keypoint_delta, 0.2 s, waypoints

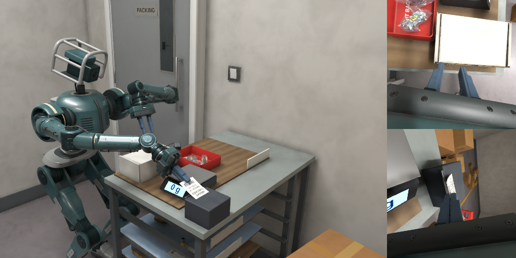R -18 557 1059, 70 46 -55, 36 -89 -28, 0. L -203 506 1442, 30 88 -37, -77 -1 -64, 30. Base. Camera 664, 0 32 95, 100 -2 0

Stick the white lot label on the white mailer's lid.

R486483507503506508508498506 L500501500 B500500500
